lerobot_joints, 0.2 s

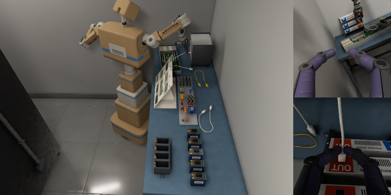R joints -42 137 30 120 -67 1 123, 367 -442 138, 16 -31 -94, 87 50 -2, 1, tips 0 -8 146, 0 9 147. L joints -30 44 51 133 -61 43 126, 262 267 246, 39 -92 -7, -87 -35 -34, 24, tips 0 21 146, 0 -20 146. Torso joints 543. Base. Camera -1288 -1148 1248, 58 43 -69, 56 -83 -6
{"right_j1.pos": -42.0, "right_j2.pos": 136.9, "right_j3.pos": 30.4, "right_j4.pos": 119.5, "right_j5.pos": -66.7, "right_j6.pos": 1.2, "right_j7.pos": 122.5, "right_grip.pos": 0, "right_thumb_x.pos": 0.0, "right_thumb_y.pos": -7.9, "right_thumb_z.pos": 146.0, "right_index_x.pos": 0.0, "right_index_y.pos": 9.2, "right_index_z.pos": 146.8, "left_j1.pos": -30.0, "left_j2.pos": 43.7, "left_j3.pos": 50.9, "left_j4.pos": 133.3, "left_j5.pos": -61.4, "left_j6.pos": 42.5, "left_j7.pos": 126.4, "left_grip.pos": 19, "left_thumb_x.pos": 0.0, "left_thumb_y.pos": 20.8, "left_thumb_z.pos": 145.5, "left_index_x.pos": 0.0, "left_index_y.pos": -20.3, "left_index_z.pos": 146.4, "t1.pos": 543.3, "forward.pos": 0.0, "left.pos": 0.0, "turn_left.pos": 0.0}

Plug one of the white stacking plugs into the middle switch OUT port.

{"right_j1.pos": -42.0, "right_j2.pos": 137.2, "right_j3.pos": 30.5, "right_j4.pos": 120.1, "right_j5.pos": -67.0, "right_j6.pos": 0.5, "right_j7.pos": 123.6, "right_grip.pos": 0, "right_thumb_x.pos": 0.0, "right_thumb_y.pos": 1.0, "right_thumb_z.pos": 140.0, "right_index_x.pos": 0.0, "right_index_y.pos": -6.8, "right_index_z.pos": 137.7, "left_j1.pos": -30.0, "left_j2.pos": 43.7, "left_j3.pos": 50.9, "left_j4.pos": 133.2, "left_j5.pos": -61.4, "left_j6.pos": 42.5, "left_j7.pos": 126.4, "left_grip.pos": 20, "left_thumb_x.pos": 0.0, "left_thumb_y.pos": 20.9, "left_thumb_z.pos": 145.3, "left_index_x.pos": 0.0, "left_index_y.pos": -20.6, "left_index_z.pos": 146.2, "t1.pos": 543.3, "forward.pos": 0.0, "left.pos": 0.0, "turn_left.pos": 0.0}
